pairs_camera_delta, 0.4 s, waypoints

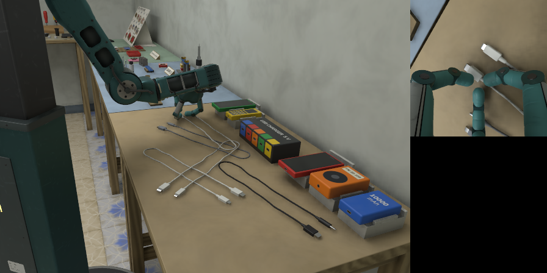R -85 -79 1233, -28 67 69, 52 71 -48, 18, tips 0 -17 136, 15 9 136, -15 9 137. Base. Camera 1296, 2 -91 -41

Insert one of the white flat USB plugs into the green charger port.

position x=+1 y=+12 z=+5 rotation rx=+0.0 ry=+0.1 rz=+0.0 grip=+1 thumb thumb_x=+0 thumb_y=+0 thumb_z=+0 index index_x=+0 index_y=+0 index_z=+0 middle middle_x=+0 middle_y=+0 middle_z=+0 | base forward=+0 left=+0 turn_left=+0.0
